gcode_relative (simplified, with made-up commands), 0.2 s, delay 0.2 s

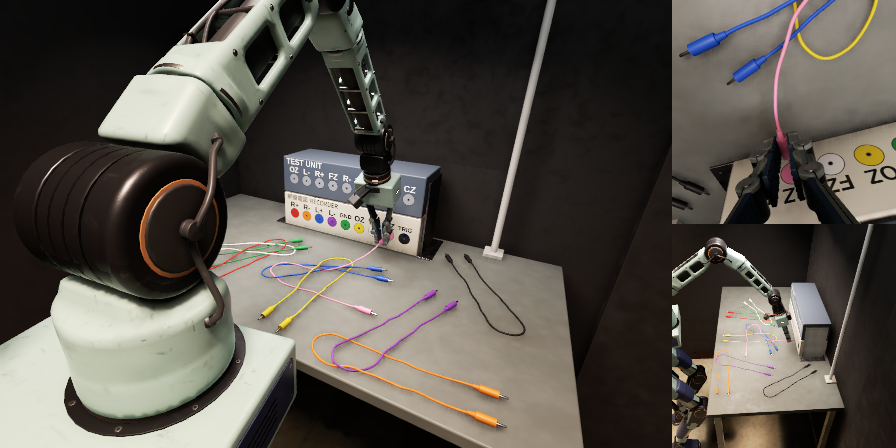R 665 -93 66, 33 -7 -94, 19 98 -1, 11. Base. Camera -157 -224 444, 88 28 -39, 31 -95 3

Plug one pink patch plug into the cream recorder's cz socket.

G91 G1 X5.1 Y-0.9 Z0.1 A0.1 B-0.2 C0.0 S0.0
